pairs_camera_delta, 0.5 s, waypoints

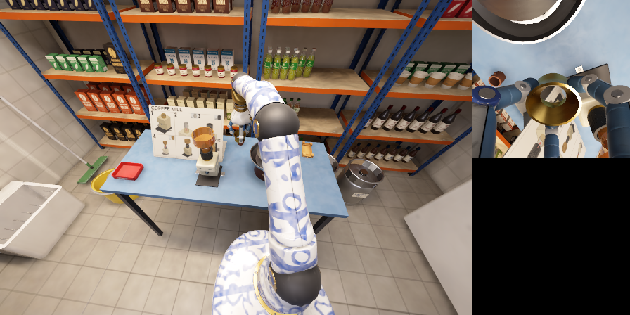R 20 -102 797, 0 67 74, -85 39 -35, 41, tips 0 -26 146, 26 15 146, -26 16 146. Base. Camera 753, 0 -67 -74

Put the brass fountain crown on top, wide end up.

position x=+118 y=-68 z=-89 rotation rx=-0.3 ry=-1.3 rz=-1.6 grip=-15 thumb thumb_x=+0 thumb_y=+16 thumb_z=-6 index index_x=-21 index_y=-10 index_z=-9 middle middle_x=+19 middle_y=-13 middle_z=-8
